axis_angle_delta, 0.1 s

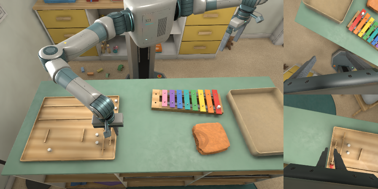R 613 -468 872, 0 1 -100, -36 -93 0, 25. L 431 333 1026, 1 0 -100, 24 -97 0, 128. Base. Camera 960 -454 1658, -53 22 -82, 40 92 -1

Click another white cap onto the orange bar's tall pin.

right position: -0.9 -6.7 -0.7; rotation: -0.09 0.03 1.00 2.7
left position: 0.0 0.0 0.0
base: 0.0 0.0 0.0
